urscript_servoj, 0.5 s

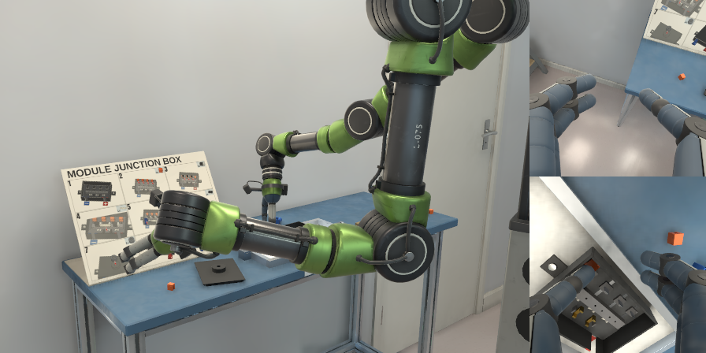R joints 4 43 34 23 -98 42, 675 -232 906, 14 -9 -99, 65 -74 15, 48, tips 0 -34 146, 12 32 146, -12 32 147. L joints 47 -4 111 66 -101 38, 500 404 1053, 82 -2 -58, -3 -100 0, 45, tips 0 32 146, 12 -31 147, -12 -31 147. Torso joints 756. Base. Camera -227 1016 1434, 58 -78 -24, -80 -59 0
servoj([0.0737, 0.7582, 0.5872, 0.4015, -1.7160, 0.7371]) # right
rq_move(158) # right
set_thumb([0.000, -0.034, 0.146]) # right
set_index([0.012, 0.032, 0.146]) # right
set_middle([-0.012, 0.032, 0.147]) # right
servoj([0.8286, -0.0675, 1.9297, 1.1517, -1.7715, 0.6565]) # left
rq_move(163) # left
set_thumb([0.000, 0.032, 0.146]) # left
set_index([0.012, -0.031, 0.147]) # left
set_middle([-0.012, -0.031, 0.147]) # left
set_torso([0.756])
set_base([0.000, 0.000, 0.0000])

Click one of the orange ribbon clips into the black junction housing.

servoj([0.0820, 0.7502, 0.6015, 0.3983, -1.7241, 0.7324]) # right
set_thumb([0.000, -0.033, 0.145]) # right
set_index([0.012, 0.031, 0.146]) # right
rq_move(162) # left
set_thumb([0.000, 0.032, 0.145]) # left
set_index([0.012, -0.032, 0.147]) # left
set_middle([-0.012, -0.032, 0.147]) # left
